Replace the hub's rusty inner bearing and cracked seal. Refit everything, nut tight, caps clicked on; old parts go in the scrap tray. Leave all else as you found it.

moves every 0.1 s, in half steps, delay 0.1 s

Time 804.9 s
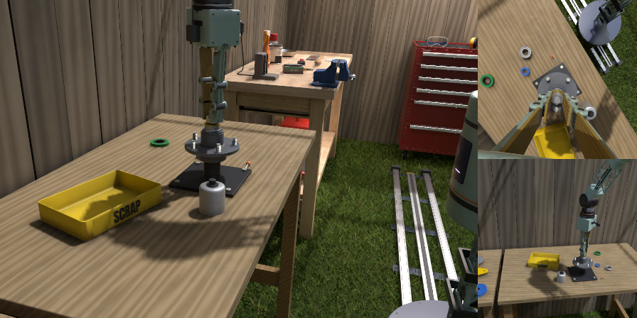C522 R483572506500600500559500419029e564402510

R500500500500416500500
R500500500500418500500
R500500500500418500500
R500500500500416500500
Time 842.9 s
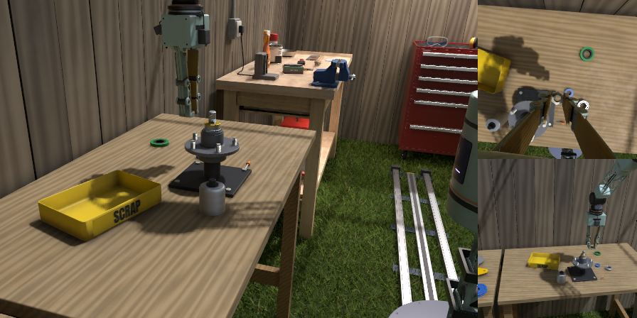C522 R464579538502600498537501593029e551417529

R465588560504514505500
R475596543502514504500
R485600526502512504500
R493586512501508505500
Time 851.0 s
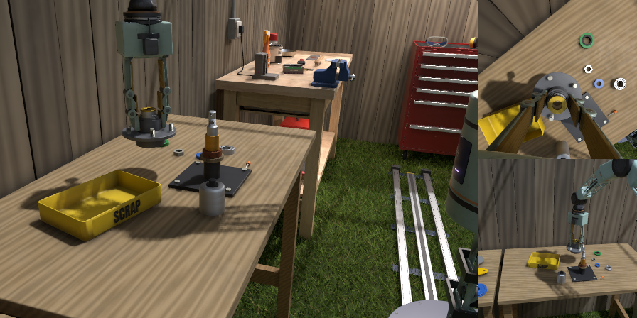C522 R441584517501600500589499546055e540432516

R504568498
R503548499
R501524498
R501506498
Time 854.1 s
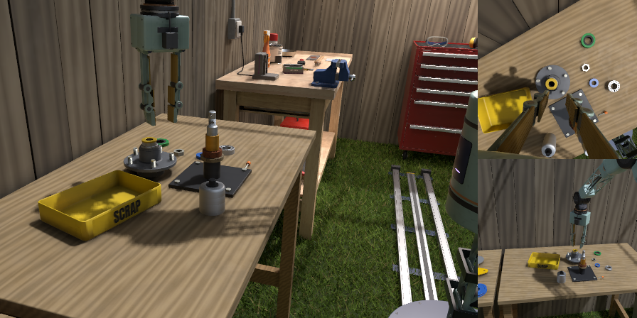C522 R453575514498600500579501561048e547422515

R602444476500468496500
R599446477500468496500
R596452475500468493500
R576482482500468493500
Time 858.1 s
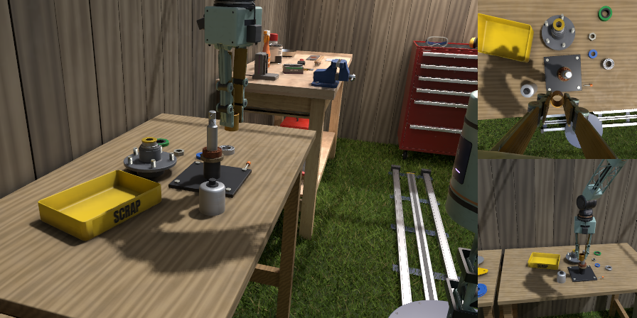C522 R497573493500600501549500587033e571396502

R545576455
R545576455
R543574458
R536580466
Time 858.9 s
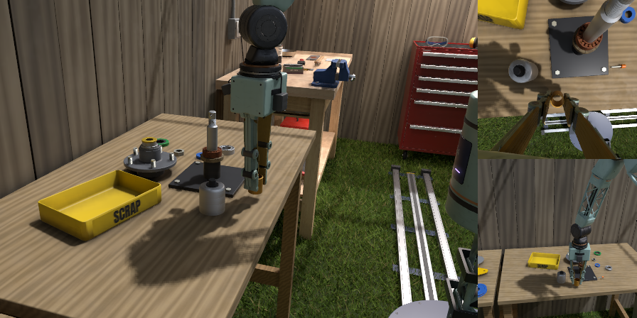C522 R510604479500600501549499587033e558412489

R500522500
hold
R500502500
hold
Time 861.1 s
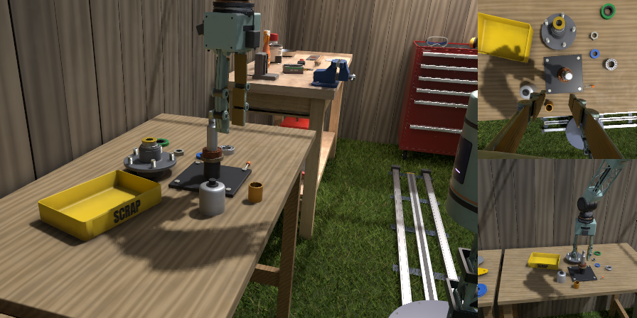C522 R493572496500600499549501587064e569397503

R451444552
R461474539
R473510526
R486548512
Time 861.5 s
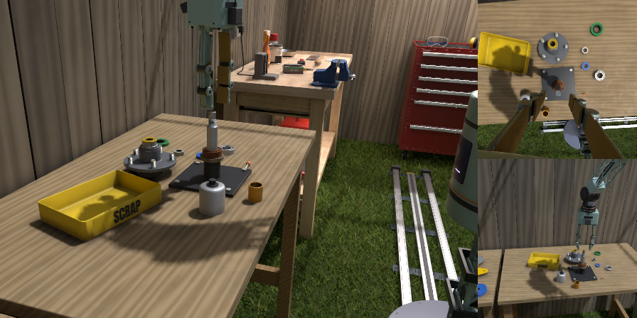C522 R484563505500600499549501587064e570396510

R495574504
R500590500
R502594501
R502590501
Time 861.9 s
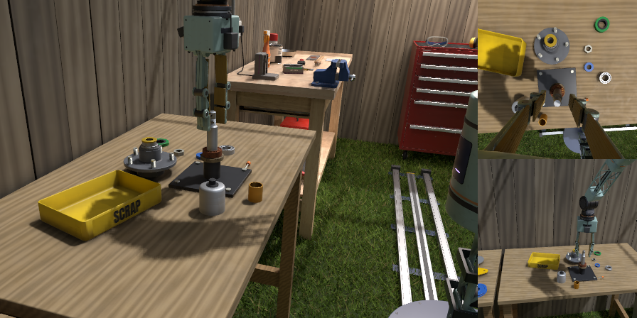C522 R483576506501600499549500587064e562404510

R500578500
R501556498
R500534500
R500516500
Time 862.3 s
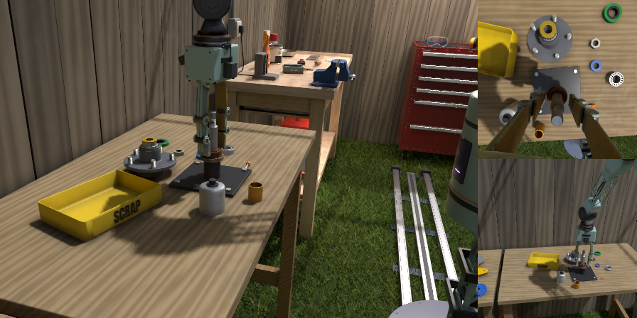C522 R483593506501600500549500587064e554413510

hold
hold
R500500500500500500460
R500500500500500500460
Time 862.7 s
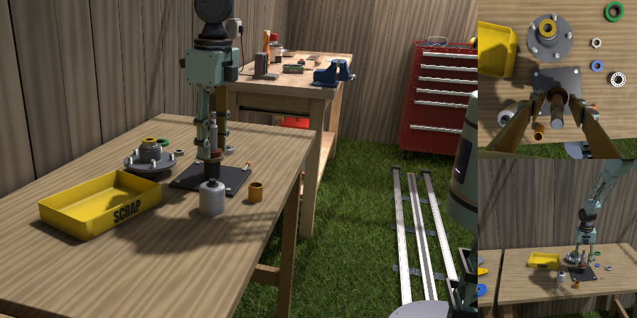C522 R483595506500600500549500587064e553414510

R500500500500500500460
R502500501500500500460
R500500500500500500490
R500500500500500500490
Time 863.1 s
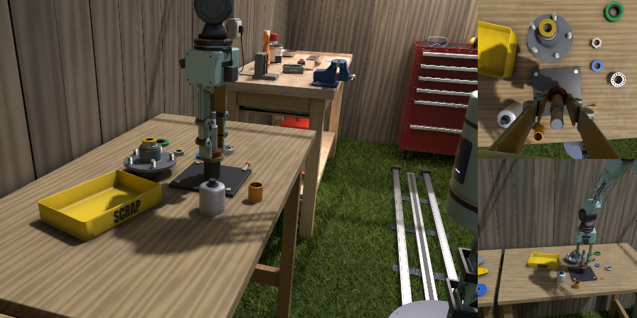C522 R483595506500600500549500587048e553414510

R500500500500500500490
hold
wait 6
R500488500
R500472500
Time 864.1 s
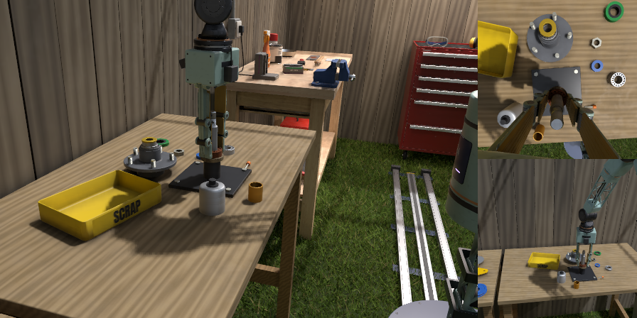C522 R483595506500600500549500587047e553414510

R500446500
R500426500
R500412500
R500408500
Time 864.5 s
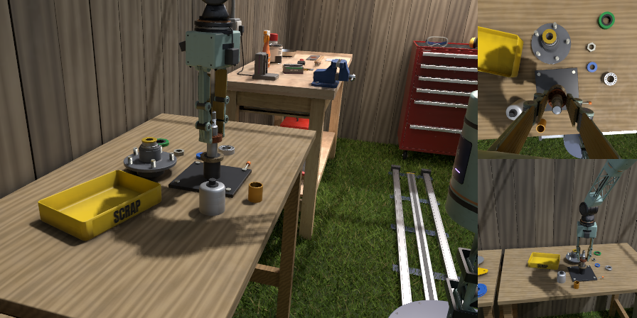C522 R483582506499600500549501587047e558408510

R500408500
R498414499502502497500
R487430490501514498500
R473456479499526497500
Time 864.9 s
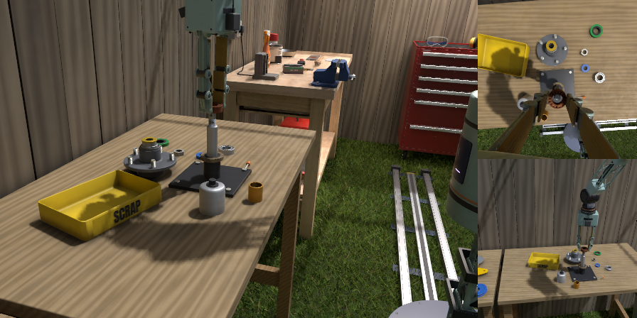C522 R483563506499600500550500586047e568398510

R448494462499530497500
R428526448500530500500
R419548441502532501500
R421554442501532503500
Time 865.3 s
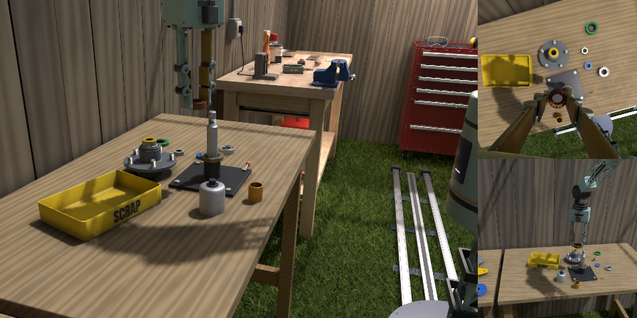C522 R472563498502600500568499573047e564402506

R421554442499532506500
R421556442499530506500
R419554441499530506500
R419556441499532506500
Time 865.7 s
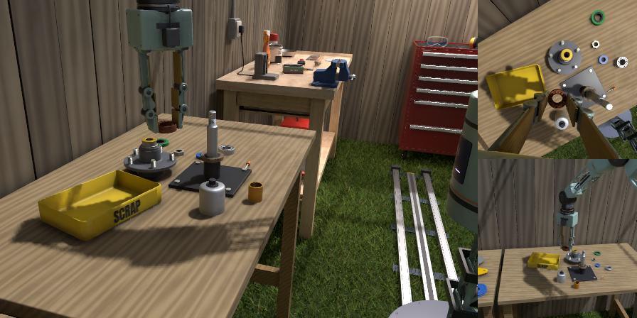C522 R455574486502600501583498555047e550419499

R420556443499532506500
R421558442499532506500
R426566447499532506500
R439572455499532506500
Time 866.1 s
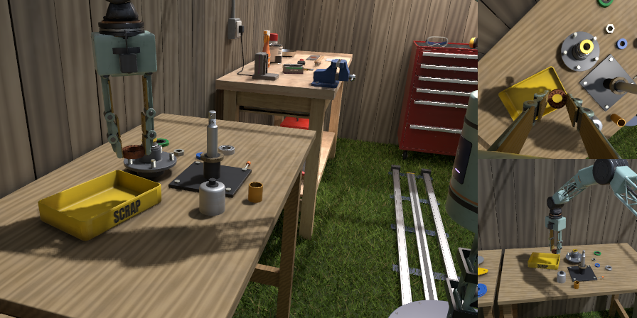C522 R439586474502600501594497534047e538439491

R459566471497530505500
R480550486497528505500
R495526497499518506500
hold
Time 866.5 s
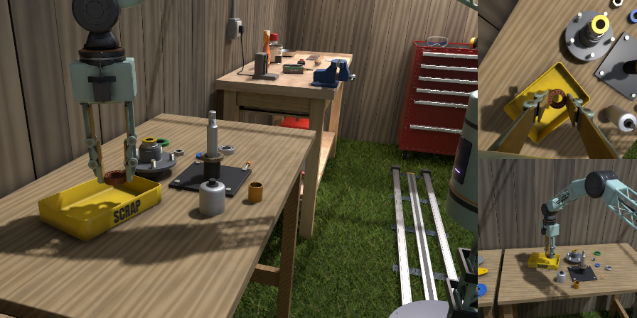C522 R431597468502600501599498515047e531455487

R500500500499502502500
hold
hold
R500516500
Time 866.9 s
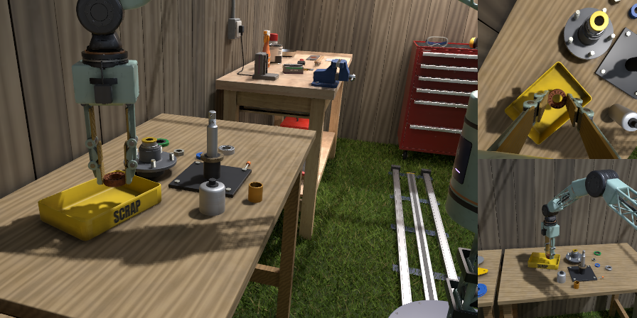C522 R431598468500600500599500511047e531454487

R500532500
R500552500
R500556500
R500544500
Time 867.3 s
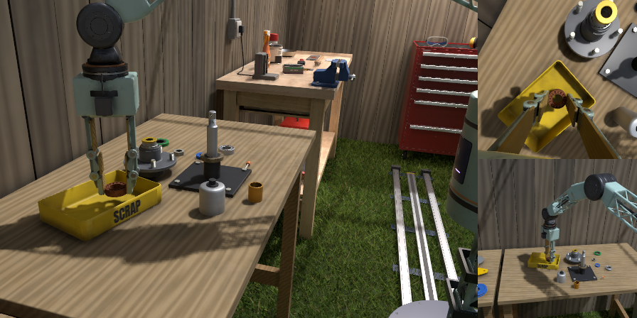C522 R431606468501600500599499511047e530458487

R500526500
R500508500
hold
hold
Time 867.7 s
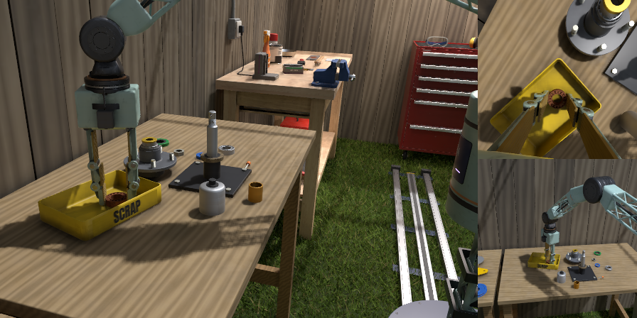C522 R431611468500600500599500511047e528462487

R500502500500500500511
hold
hold
hold
R500498500
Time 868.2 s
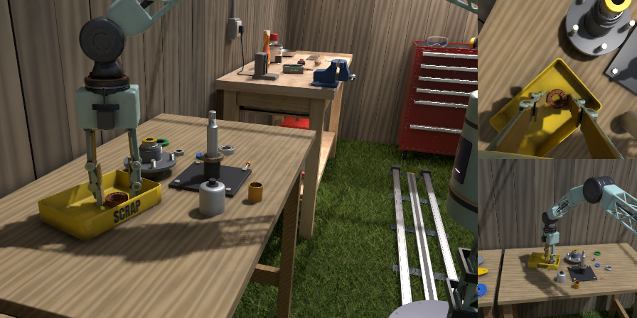C522 R431611468500600500599500511059e528462487

hold
hold
hold
R500488500
R500472500
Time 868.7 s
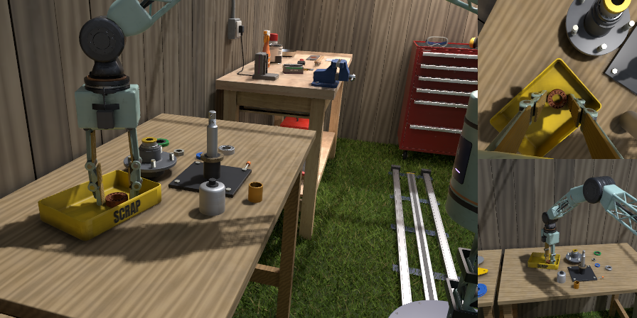C522 R431611468500600500599500511059e528462487

R500446500
R503430502
R516420512
R532422524
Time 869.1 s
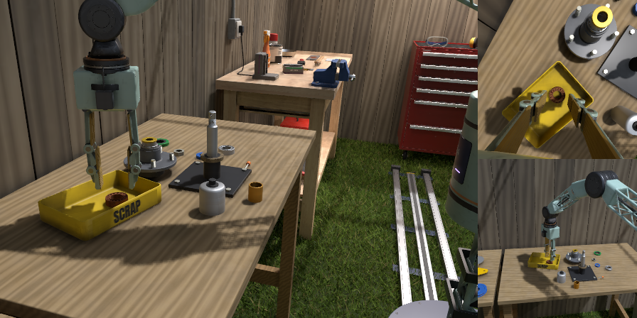C522 R432599469499600500599501511059e531455487

R549430538
R565436547501500498515
R572440552
R573442554
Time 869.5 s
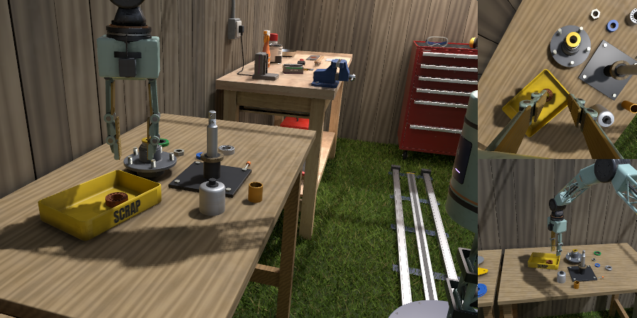C522 R443585477498600500599502512059e540436492

R573444554
R571444553
R572442552
R573444554
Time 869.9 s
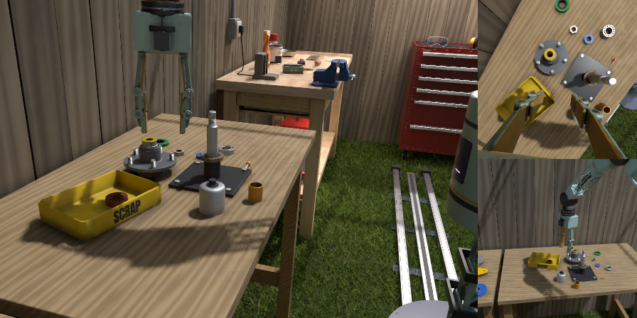C522 R458573488497600500599503512074e551417499

R573444554
R571446553
R571456553
R568474549
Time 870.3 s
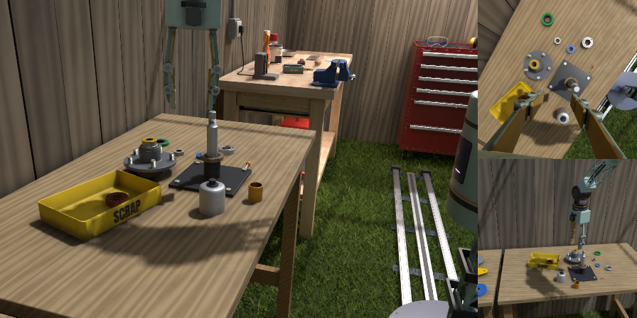C522 R474561499497600500599503512074e564402506

R552508538
R532544524
R515576511
R504594505
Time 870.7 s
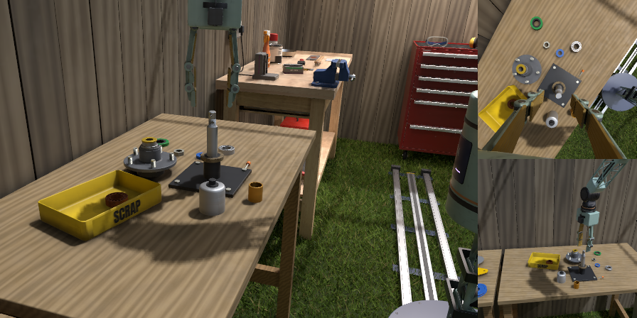C522 R483565506498600500599502512074e570396510

R500600500
R500598500
R500590500
R500582500
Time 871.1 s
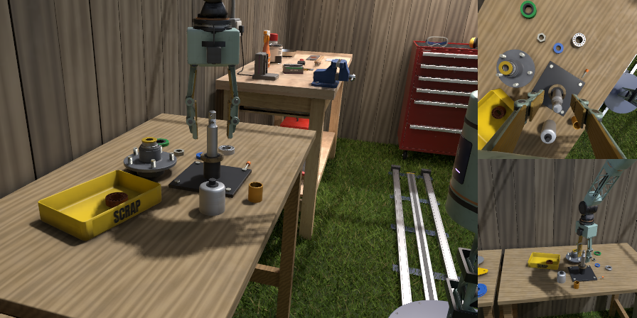C522 R484583506501600500599499511074e558408510

R500560500
R500538500
R500516500
hold
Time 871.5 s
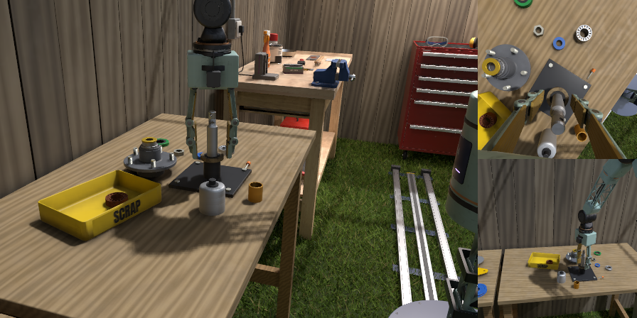C522 R483597506500600500599500511074e551416509

hold
R500498500500500500460
R500500500500500500460
R500500500500500500460
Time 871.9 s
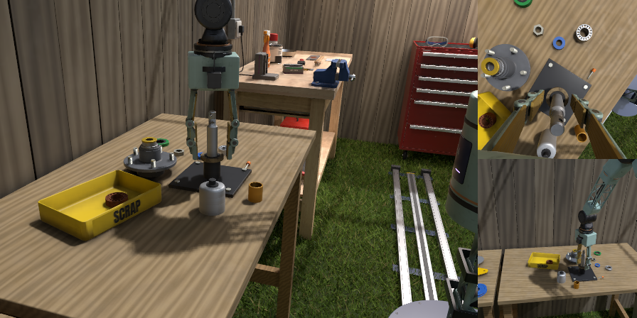C522 R483597506500600500599500511073e551416509

R500500500500500500460
R500500500500500500460
R500500500500500500490
R500500500500500500490
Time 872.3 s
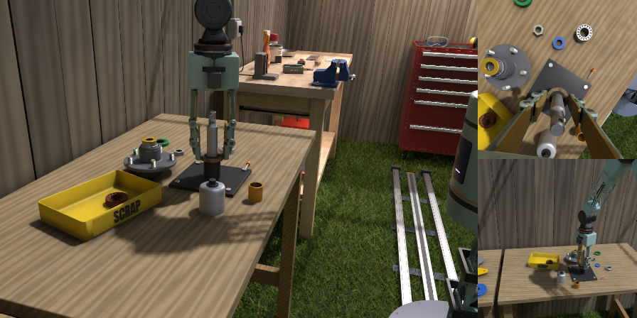C522 R483597506500600500599500511058e551416509

R500500500500500500490
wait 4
R500486500
R500468500
R500440500
R500420500
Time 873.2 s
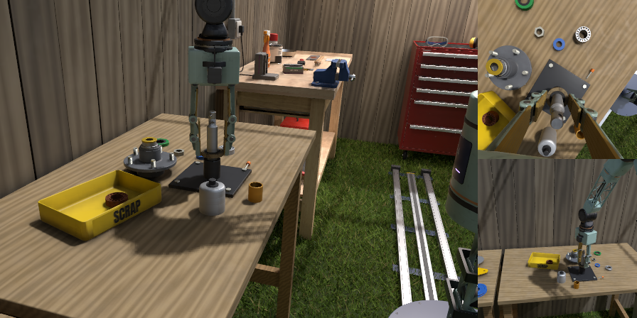C522 R483594506500600500599500511058e553414509

R500406500
R500404500
R500404500
R498408499
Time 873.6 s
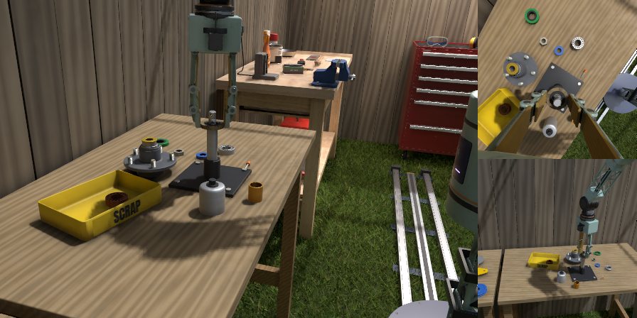C522 R483576506499600500599501511058e563403510

R487426490
R472454477
R451494457
R434526443
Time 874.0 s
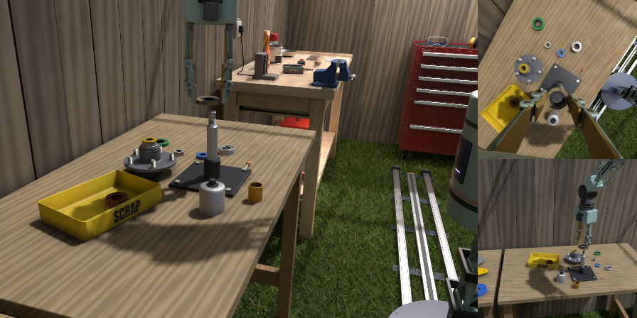C522 R480560503500600500599500511058e569397509

R422548436
R422554436
R425554435
R425556435
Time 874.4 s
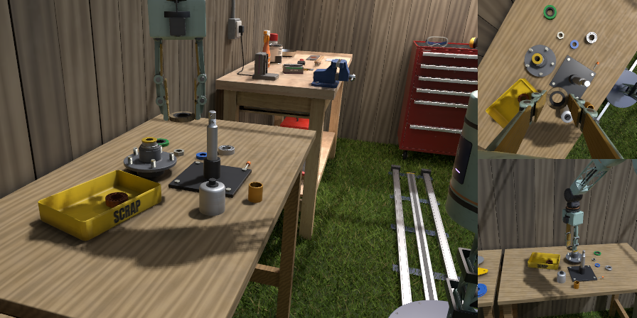C522 R466567492502600501599498511058e557410501

R425556435
R422556436
R423556434
R422556436
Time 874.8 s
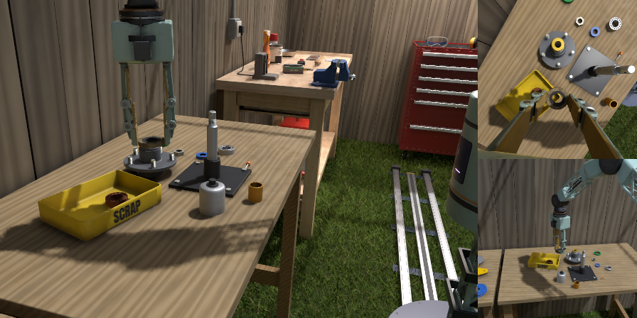C522 R450578478502600501599498511058e545427493

R422556436
R423556434
R425556435
R429554440
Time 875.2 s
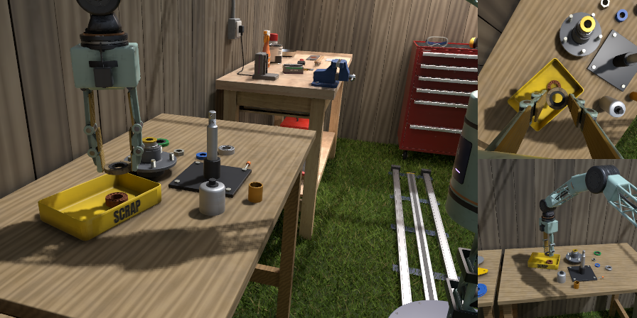C522 R433591463503600501599497511058e534449485

R442544452
R459530467
R480514483
hold
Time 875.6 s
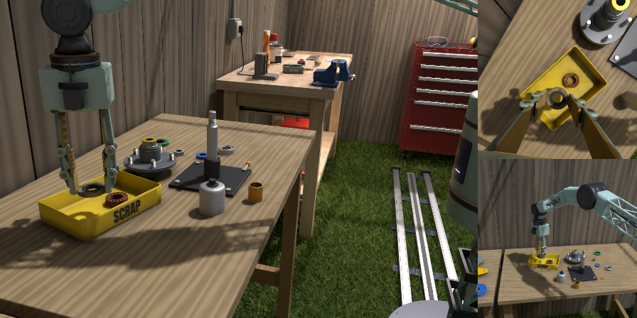C522 R422598454501600501599498511058e528469479

R500502500
hold
R498504499
R498514499
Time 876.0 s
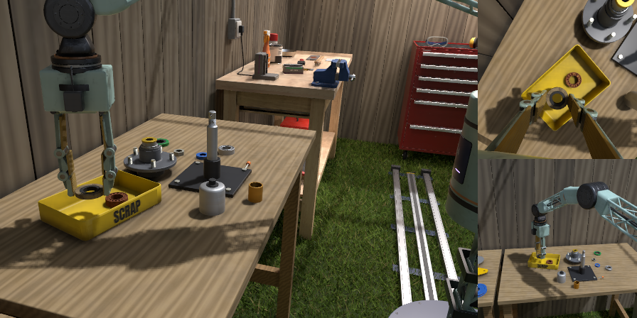C522 R422599454500600500599500511058e528468479

R500532500
R500550500
R500558500
R500546500
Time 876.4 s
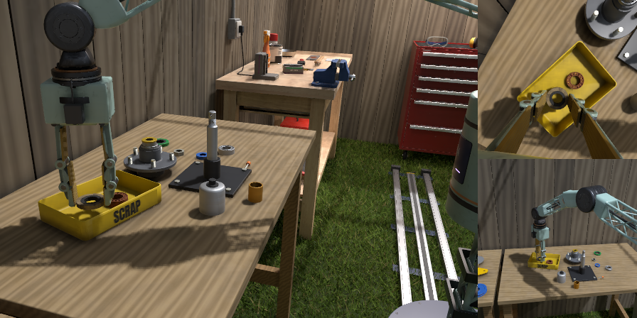C522 R422605454500600500599500511058e527473479

R500526500
R500508500
hold
hold
